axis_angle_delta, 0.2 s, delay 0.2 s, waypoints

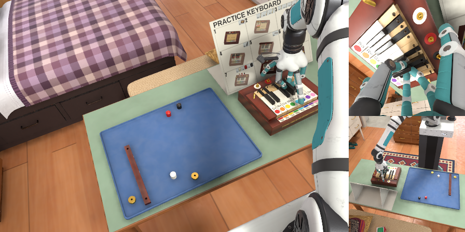R 588 -367 94, -11 -4 -99, 9 -100 3, 9, tips 0 -13 147, 98 -32 140, 7 10 146, -7 9 147, -98 -32 141. Base. Camera 46 195 826, 63 -14 -77, -36 -92 -13

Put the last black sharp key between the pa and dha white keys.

position: 0.0 0.0 -0.3; rotation: 0.31 0.85 0.43 0.1; gripper: 1.1; thumb: 0.0 -0.1 0.0; index: 0.1 0.0 0.0; middle: 0.1 0.1 0.0; ring: -0.1 0.1 0.0; little: 0.0 0.0 0.0
base: 0.0 0.0 0.0
